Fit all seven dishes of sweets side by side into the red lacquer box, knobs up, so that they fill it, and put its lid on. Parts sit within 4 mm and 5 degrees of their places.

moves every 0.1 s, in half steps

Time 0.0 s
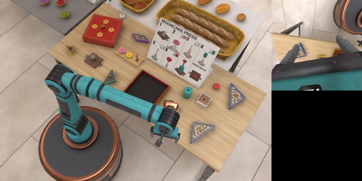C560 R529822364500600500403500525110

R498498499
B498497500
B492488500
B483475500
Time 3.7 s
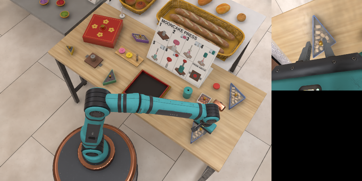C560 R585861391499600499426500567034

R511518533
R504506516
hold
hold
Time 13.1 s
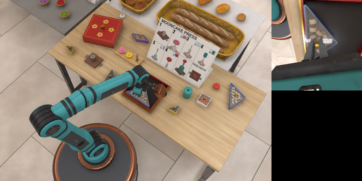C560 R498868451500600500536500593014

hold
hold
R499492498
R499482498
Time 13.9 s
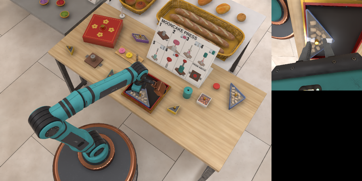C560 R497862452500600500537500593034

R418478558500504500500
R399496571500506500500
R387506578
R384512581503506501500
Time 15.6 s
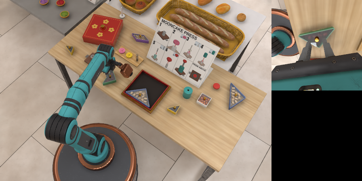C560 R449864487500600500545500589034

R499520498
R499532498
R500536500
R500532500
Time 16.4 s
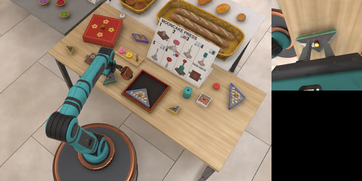C560 R449871487500600500545500589034

R501498497502500499466
hold
hold
R499498498
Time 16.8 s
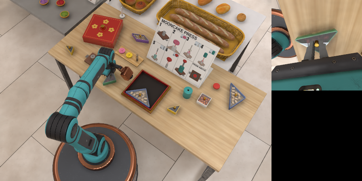C560 R449871487500600500545500589013

hold
R499488498
R499472498
R500446500
R502422499
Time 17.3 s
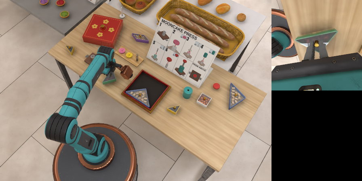C560 R449866487500600501545499589013

R513412496498496501500
R531416491498492501500
R565442483500486500500
R599468475500480500500
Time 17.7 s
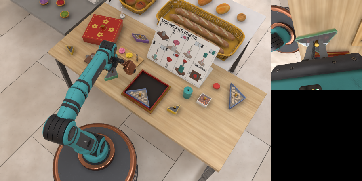C560 R455855486499600500540500592013

R625488470499474498500
R638500466499470498500
R645506464499468498500
R646508464499468498500
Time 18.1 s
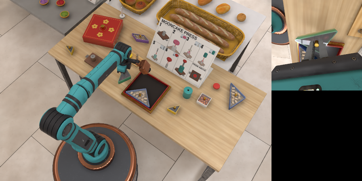C560 R477855481499600500525500597013

R648506465501468498500
R648508463499468496500
R648508464499468496500
R646508463500468498500
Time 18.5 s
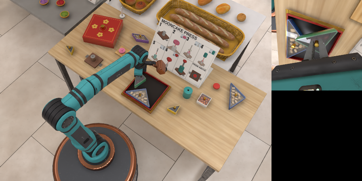C560 R500856476499600500507500600013

R647508464500468498500
R644510464500470498500
R638516467500472498500
R623522470500474498500
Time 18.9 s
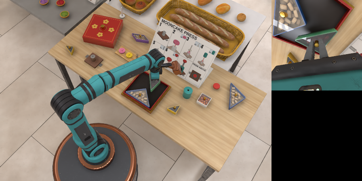C560 R522858471499600500491500600013

R590526476500480498500
R556524484
R525516491500494498500
hold
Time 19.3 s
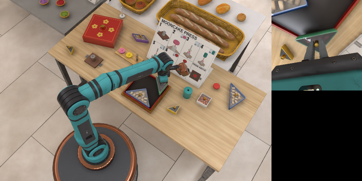C560 R531862468500600500484500599013

hold
hold
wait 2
R498500498
R498502498
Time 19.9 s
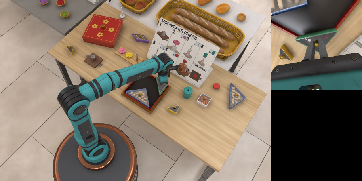C560 R532862468500600500484500599013

R498506498
R498508500
R498508500
R498508500
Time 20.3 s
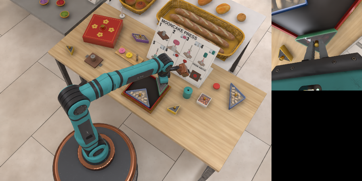C560 R532864468500600500484500599013

R498510500
R496510499
R496510497
R496510497
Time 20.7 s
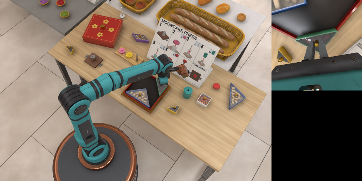C560 R532866468500600500484500599013

R498510498
R498510500
hold
hold
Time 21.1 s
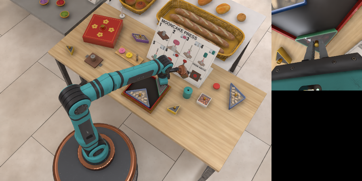C560 R532868468500600500484500599013

hold
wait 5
R496496499500500498520
hold
hold
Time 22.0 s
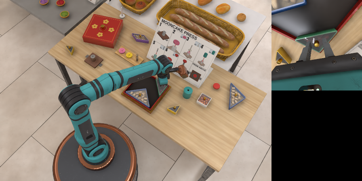C560 R532868469500600500484500599033

R498498498500500500500
R498492498
R498482498
R502464498
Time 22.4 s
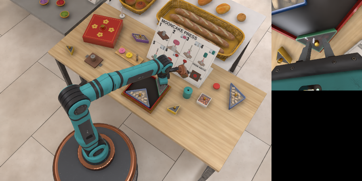C560 R531867468500600500484500599033

R509446495
R533442487500504500500
R565452476500508500500
R597470465500512500500
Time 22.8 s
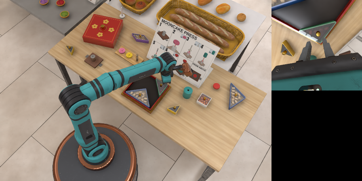C560 R538859466500600500486500599033

R617484459500514500500
R629492454498514500500
R632494452498514500500
R635496452498514500500
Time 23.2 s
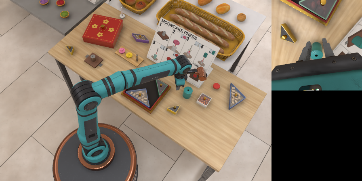C560 R555858461500600500493500600033

R636498451500516498500
R635498453500516498500
R633502452500516498500
R630510455500514498500
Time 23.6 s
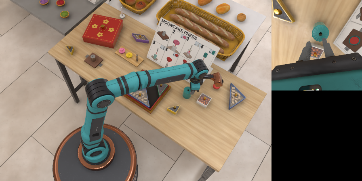C560 R580858452500600500503500600033

R625524456498514500500
R607532462498512500500
R580530470
R549520480500506498500
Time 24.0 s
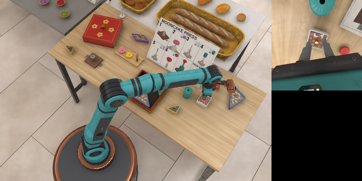C560 R596863447499600500509500600033

R525510488
hold
R502500498
hold
hold
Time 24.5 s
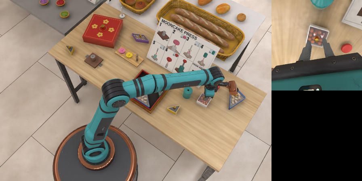C560 R598864446500600500510500600033

R498508500
R498518500
R498530500
R498534500
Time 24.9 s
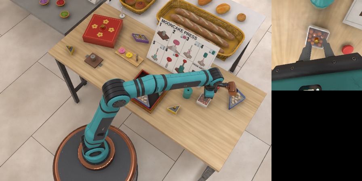C560 R598867446500600500510500600033

R498530498
R498522498
R498512498
hold
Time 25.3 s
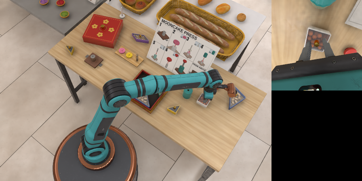C560 R598871446500600500510500600033

hold
R498498498500500500466
hold
hold
